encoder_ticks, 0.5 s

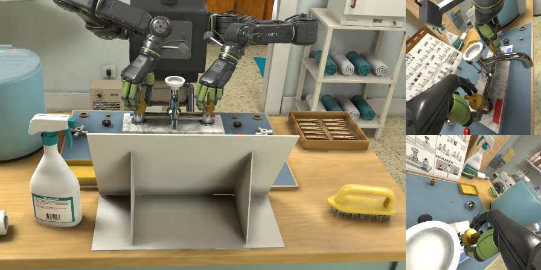R joints 125 18 -112 101 -92 93 -60, 492 -95 99, 1 0 -100, 71 -70 0, 40, tips 15 19 124, 23 74 126, 7 74 125, -10 40 64, -22 40 57. L joints 108 46 -93 106 93 -60 18, 493 109 98, 1 -1 -100, -71 70 -1, 40, tips 15 -19 124, 24 -74 126, 6 -74 125, -10 -40 66, -21 -39 59. Torso joints 281. Base. Camera 1774 -72 744, -86 11 -50, 9 99 7
3465,2257,769,3194,1001,3108,1362,40,15,19,124,23,74,126,7,74,125,-10,40,64,-22,40,57,3277,2573,984,3255,3108,1369,2257,40,15,-19,124,24,-74,126,6,-74,125,-10,-40,66,-21,-39,59,281,0,0,2048

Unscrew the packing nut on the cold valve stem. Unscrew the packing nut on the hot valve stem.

3465,2254,769,3191,1003,3111,1361,39,15,19,124,24,74,126,7,74,125,-10,40,66,-22,40,58,3276,2573,986,3253,3112,1367,2252,40,15,-19,124,25,-74,126,6,-74,125,-10,-40,65,-21,-39,59,281,0,0,2048
